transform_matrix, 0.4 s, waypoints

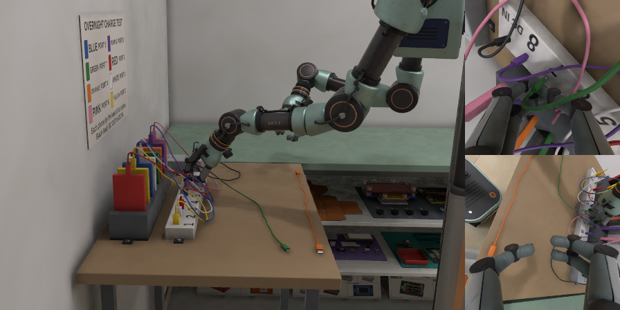R 447 -123 999, 13 61 -78, 61 57 55, 22, tips 0 -20 130, 12 19 131, -12 19 130. L 654 149 915, 63 -4 -77, -65 52 -56, 0, tips 0 2 141, 12 -12 148, -12 6 142. Base. Camera -14 1447 1398, 36 -89 -27, -92 -38 1
right matrix: -0.780 0.611 0.133 0.447 0.551 0.572 0.607 -0.123 0.295 0.547 -0.784 0.999; gripper: 0.022; thumb: 0.000 -0.020 0.130; index: 0.012 0.019 0.131; middle: -0.012 0.019 0.130
left matrix: -0.423 -0.650 0.631 0.654 -0.854 0.518 -0.038 0.149 -0.303 -0.555 -0.775 0.915; gripper: 0.000; thumb: 0.000 0.002 0.141; index: 0.012 -0.012 0.148; middle: -0.012 0.006 0.142
base: 0.000 0.000 0.000

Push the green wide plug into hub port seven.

right matrix: -0.780 0.611 0.133 0.448 0.551 0.572 0.607 -0.123 0.295 0.547 -0.784 0.999; middle: -0.012 0.020 0.130
left matrix: -0.424 -0.652 0.628 0.651 -0.854 0.519 -0.038 0.148 -0.302 -0.553 -0.777 0.909; thumb: 0.000 -0.019 0.128; index: 0.012 0.018 0.132; middle: -0.012 0.020 0.133
